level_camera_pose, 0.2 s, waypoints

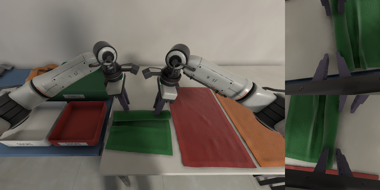R 65 419 318, -16 99 0, 0 0 100, 24. L -75 419 342, 16 99 0, 1 0 -100, 24. Base. Head 0 46. Camera 1285, 0 72 70, 100 0 0
R516605330484599500500500600024 L481605335516599500501500400024 B500500500 E500500

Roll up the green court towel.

R516605329484599499499501600024 L481602335516599499500500400024
